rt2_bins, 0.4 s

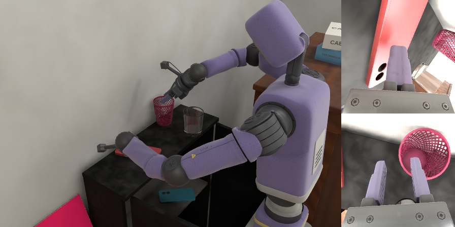R 527 -60 944, 69 16 -71, 32 -94 11, 31. L 509 147 832, 38 -61 -70, 37 -59 72, 0. Camera -188 870 1584, 51 -69 -52, -80 -59 -1

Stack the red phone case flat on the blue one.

0 128 128 128 128 128 128 139 137 110 129 128 128 130 253
